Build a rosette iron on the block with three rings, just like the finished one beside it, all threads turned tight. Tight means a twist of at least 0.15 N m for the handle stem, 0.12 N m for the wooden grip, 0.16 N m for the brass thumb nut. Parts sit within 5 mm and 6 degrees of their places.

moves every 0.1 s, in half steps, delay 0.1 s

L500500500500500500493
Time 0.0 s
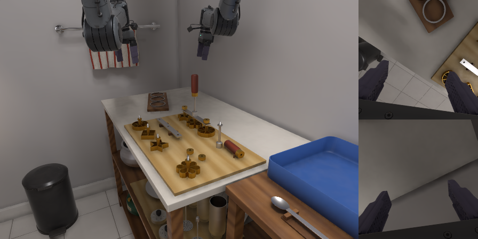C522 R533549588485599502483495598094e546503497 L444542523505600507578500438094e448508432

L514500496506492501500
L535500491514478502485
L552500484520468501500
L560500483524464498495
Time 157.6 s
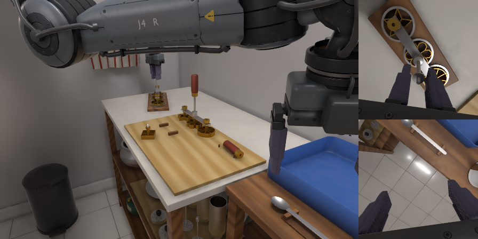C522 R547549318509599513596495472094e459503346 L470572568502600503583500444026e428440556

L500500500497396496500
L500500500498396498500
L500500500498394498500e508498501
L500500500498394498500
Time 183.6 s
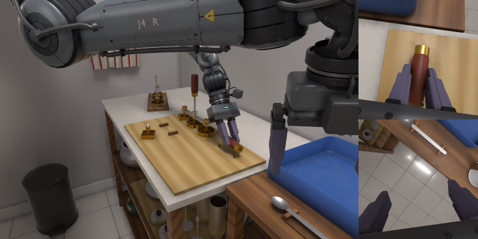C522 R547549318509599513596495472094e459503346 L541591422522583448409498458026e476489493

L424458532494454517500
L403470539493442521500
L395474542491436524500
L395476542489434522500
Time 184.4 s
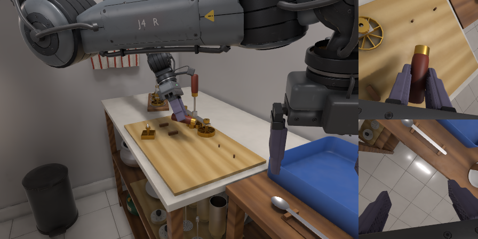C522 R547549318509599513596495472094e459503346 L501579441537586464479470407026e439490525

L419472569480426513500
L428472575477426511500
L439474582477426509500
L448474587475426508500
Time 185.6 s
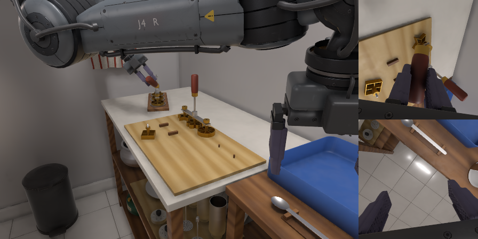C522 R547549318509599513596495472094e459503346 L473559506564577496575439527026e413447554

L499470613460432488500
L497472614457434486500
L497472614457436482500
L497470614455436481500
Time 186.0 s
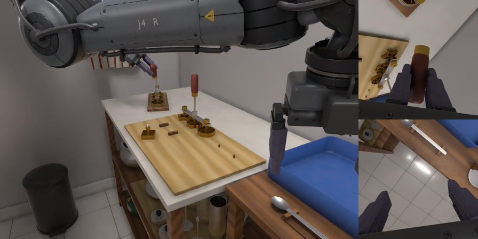C522 R547549318509599513596495472094e459503346 L473553528570571505548448571026e419438557

L497470614452438479500
L497470614452440477500
L496472610454444477500
L497474602456450476500
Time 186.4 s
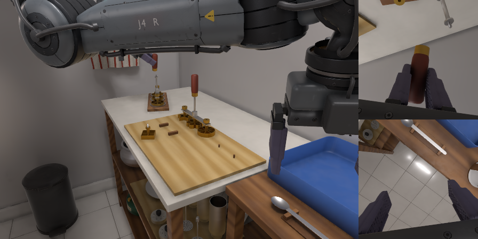C522 R547549318509599513596495472094e459503346 L472546556577562516496480598026e425430558

L497498577465462481500
L497526547478476489500
L497536521489486494500
L499528506
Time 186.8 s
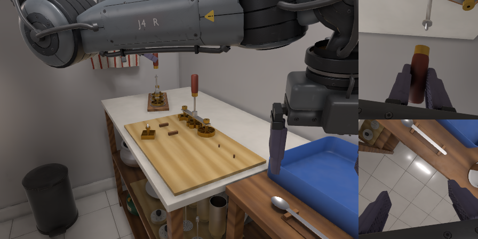C522 R547549318509599513596495472094e459503346 L472548568579558520476499597026e422433557

L502516500
hold
hold
hold
L496508501
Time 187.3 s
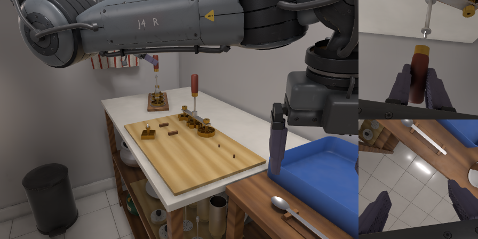C522 R547549318509599513596495472094e459503346 L472551568579557521474500597026e418437557

L496516501
L498516500
L500514500
L500512500
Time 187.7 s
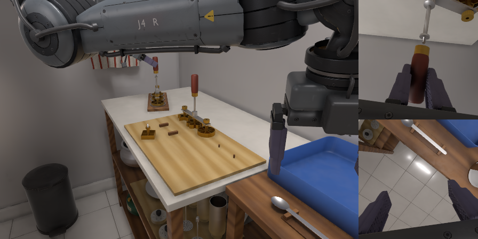C522 R547549318509599513596495472094e459503346 L471553568579557521474500597026e416440556

L500512500
L500506500
hold
hold
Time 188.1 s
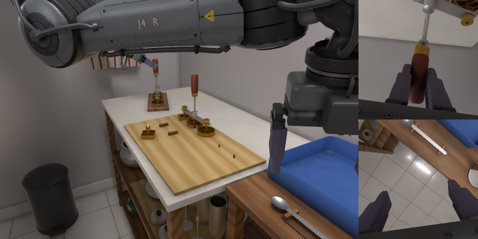C522 R547549318509599513596495472094e459503346 L471556568579557521474500597026e414442556

L500502500
L500506500
L500506500
L500504500500500500520
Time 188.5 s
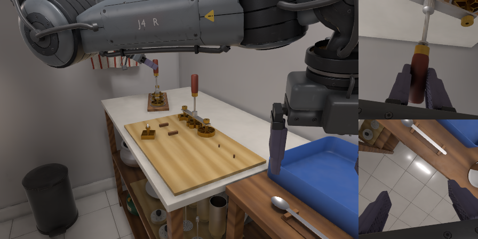C522 R547549318509599513596495472094e459503346 L471557568579557521474500597026e413443555

hold
hold
hold
hold
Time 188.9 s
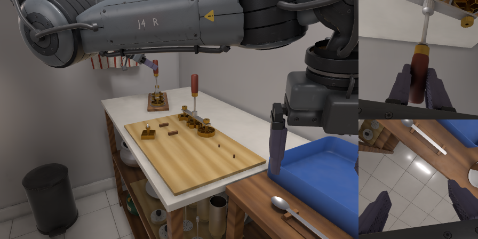C522 R547549318509599513596495472094e459503346 L471557568579557521474500597030e413443555

hold
hold
hold
L500494500496500515500
L500488500491498532500
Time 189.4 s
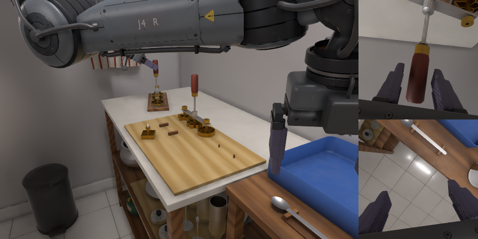C522 R547549318509599513596495472094e459503346 L471557568578559521474500597046e413443555

L505480503486498541503
L500480500483498547500e599392499
L498480498481494551500e589398489
L498480498481490551504
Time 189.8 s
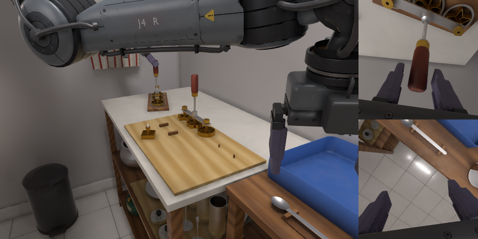C522 R547549318509599513596495472094e459502346 L471553568555582514472502596046e432423557

L498482498479486550500
L496486501479480550500
L498488500483478545500
L500490498486478541500e536486484
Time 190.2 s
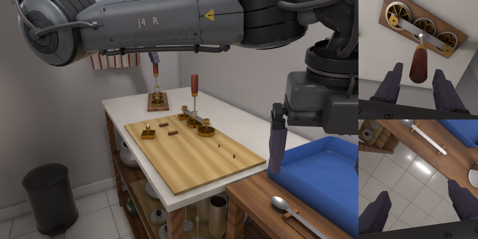C522 R547549318509599513596495472094e459502346 L471549568521598505460503591050e445408553

L500494500490484530500e531500489
L500494500493490519500
L498496500498494510500
L500500500
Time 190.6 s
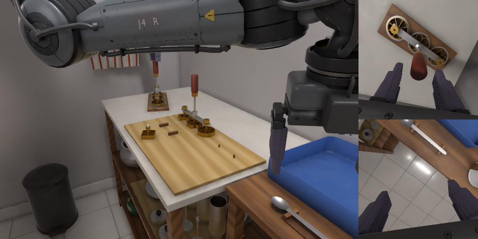C522 R547549318509599513596495472094e459503346 L471548568501600500449500586050e451406551

hold
hold
L500508500500492500500
L498516498498484500500
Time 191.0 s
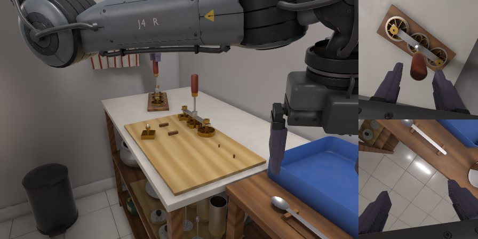C522 R547549318509599513596495472094e459503346 L471549568500600500447500585050e451407551

L498520498498488500500
L500520500500494500460
L500514500502496500460e483518509
L500506500500498500460e487510506
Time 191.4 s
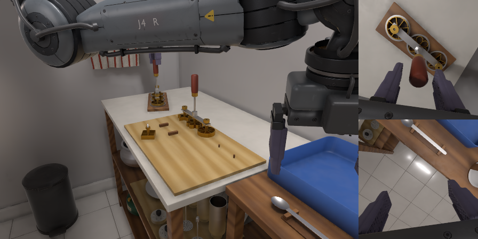C522 R547549318509599513596495472094e459503346 L471552568500600500442500581050e449411552

L500502500e498500500
hold
L500500498500500500460
L500500498500500500472
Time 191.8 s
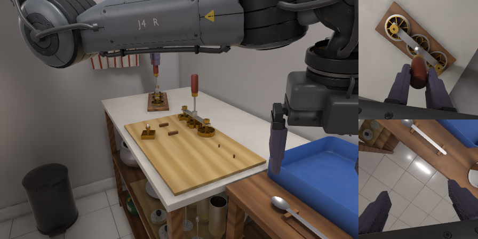C522 R547549318509599513596495472094e459503346 L470553568500600500441500581027e448412553

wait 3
L500504500
L500506500e485510506
Le481510507
L500508498500506498500
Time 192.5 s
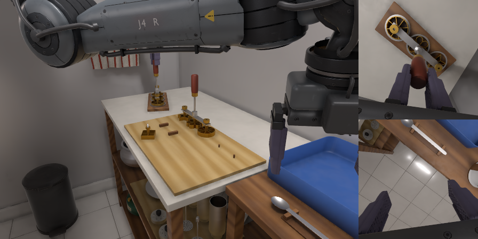C522 R547549318509599513596495472094e459502346 L470553568499600500441500581027e447412553

L500508498500536498500
L500508498500568500500
L500508498500582498500e514500496
L500508498500580498500e508506499
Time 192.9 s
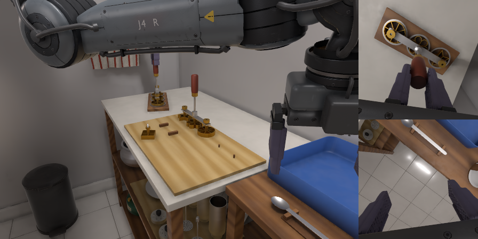C522 R547549318509599513596495472094e459503346 L470553568499600500472500596027e449412553

L500508498500550500500
hold
L500508498500504498500
hold
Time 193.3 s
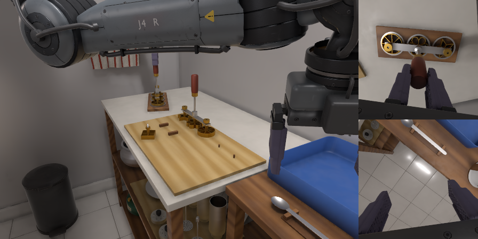C522 R547549318509599513596495472094e459503346 L470553568500600500502500600027e450411552

hold
hold
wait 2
L500510498500508500500e487512506
L500510498500546500500e487512506
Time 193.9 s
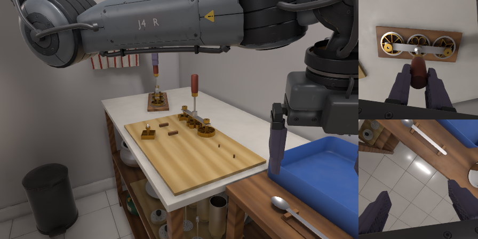C522 R547549318509599513596495472094e459503346 L470553568500600500503500600027e450411552

L500510498500586498500e496508503
L500510498500606498500e500510502
L500510498500610498500e494508503
L500510498500610498500e494508503
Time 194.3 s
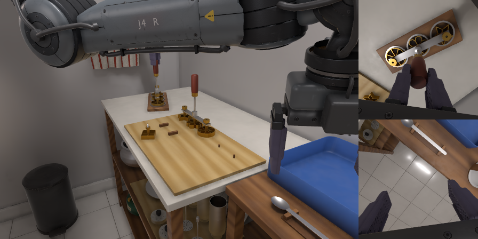C522 R547549318509599513596495472094e459502346 L470553568500600500562500578027e449412553

L500510498500610498500e494508503
L500510498500610498500e498510502
L500510498500610500500e498510502
L502510498500610500500e498510502
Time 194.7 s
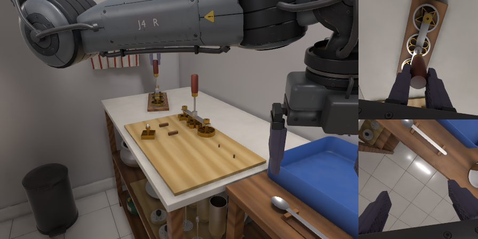C522 R547549318509599513596495472094e459503346 L470553568500600500600500507027e449412553

L500510498498610498500e496510503
L500510498498610498500e496508503
L500510498500610500500e496508503
L500510498500610500500e498510502
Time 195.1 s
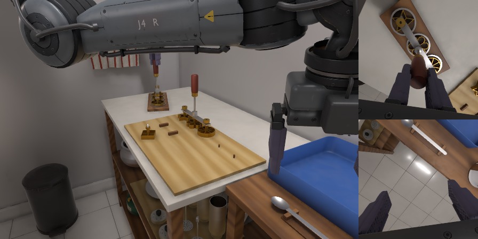C522 R547549318509599513596495472094e459503346 L471553568500600500564500423027e449412553

L500510498500612498500e496510503
L500510498500610498500e496508503
L500510498500610500500e498510502
L502510498500610500500e498510502
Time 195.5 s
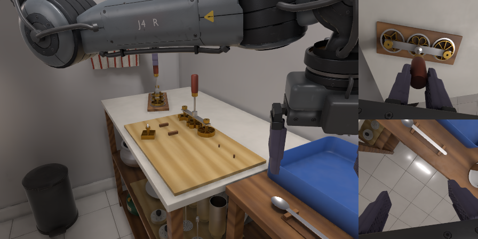C522 R547549318509599513596495472094e459503346 L470553568500600500486500401027e449412553

L500510498500610500500e496510503
L500510498500610500500e498510502
L500510498500610500500e506506499
L500510498500612500500e523502492
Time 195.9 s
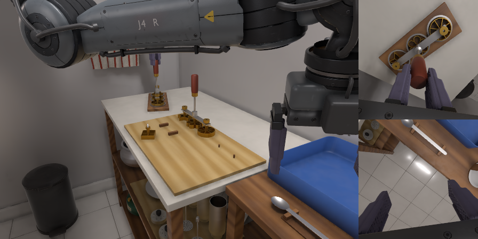C522 R547549318509599513596495472094e459503346 L471553568500600500424500435027e449412553

L500510498500604500500e538500486
L500510498500564500500
L500510498500522500500
hold
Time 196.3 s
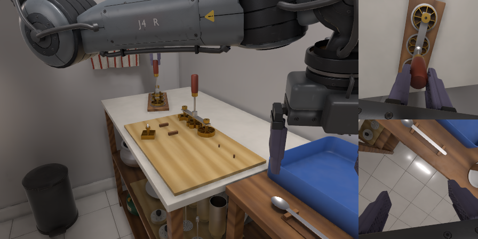C522 R547549318509599513596495472094e459503346 L471553568500600500401500489027e455411550

hold
L500510498500500500510
hold
hold
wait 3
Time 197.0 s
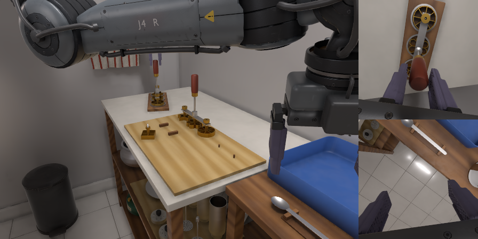C522 R547549318509599513596495472094e459503346 L471554568500600500401500490037e455412550

L500498502500494500500
L500498500500456500500
L500500500500414500500
L500500500500396500500
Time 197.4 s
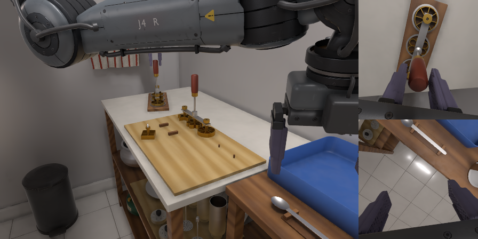C522 R547549318509599513596495472094e459503346 L471554568500600500403500475037e453412551

L500498500500394500500
L500496500500394500500
L498498500500394502500
L500498500500394500500
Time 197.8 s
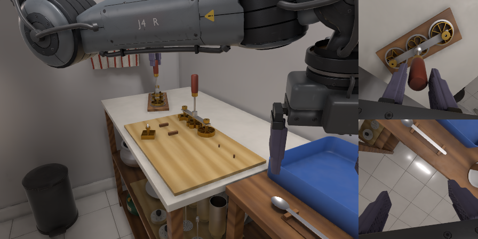C522 R547549318509599513596495472094e459503346 L470554568500600499451500413037e442414555

L500498500500394500500
L500498500500394500500
L500500500500394502500
L500500500500394502500
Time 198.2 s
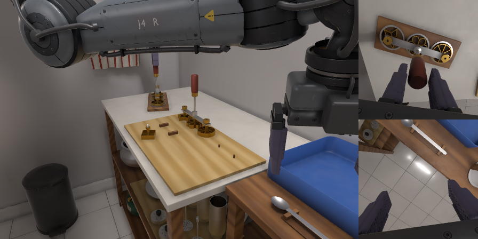C522 R547549318509599513596495472094e459503346 L470553568500600499530499405037e435417556

L500500500500394500500
L500500500500394500500
L500500500500394500500
L500500500500394500500
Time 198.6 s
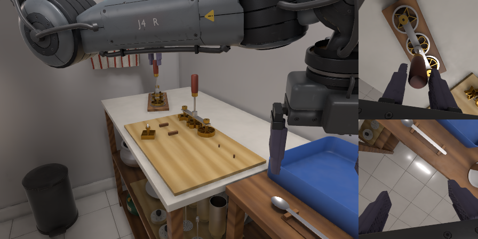C522 R547549318509599513596495472094e459503346 L470553568500600499590500457037e432419557

L500500500500394502500
L500500500500394502500
L500500500500394500500
L500500500500394500500
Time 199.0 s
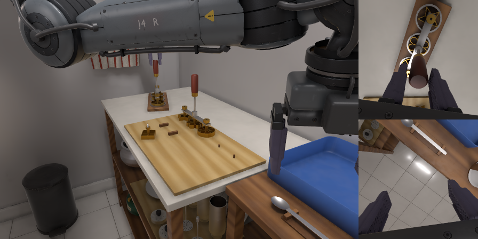C522 R547549318509599513596495472094e459503346 L470553568500600500593500536037e430420557

L500500500500394500500
L500500500500394500500
L500500500500394500500
L500502500500394500500
